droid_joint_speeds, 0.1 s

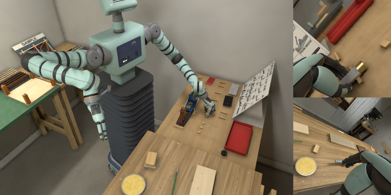R joints 30 114 -28 118 -122 73 -137, 397 -466 420, 0 0 -100, 87 -50 0, 81, tips 13 -10 103, 18 89 104, 3 90 105. L joints 16 36 -32 83 27 -63 69, 476 306 17, 0 0 -100, -97 -26 0, 15, tips 13 -25 104, 20 -52 105, 5 -53 105. Torso joints 431. Base. Camera 972 -768 1081, -55 54 -63, 72 69 -5

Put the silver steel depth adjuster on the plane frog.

[0.00, 0.00, 0.00, 0.00, -0.01, 0.01, 0.00, 0.00, 0.000, 0.000, 0.000, 0.000, 0.000, 0.000, 0.000, 0.000, 0.000, 0.00, 0.00, 0.00, 0.00, 0.00, 0.00, 0.00, 1.00, 0.000, 0.000, 0.000, 0.000, 0.000, 0.000, 0.000, 0.000, 0.000, 0.000, 0.000, 0.000, 0.00]
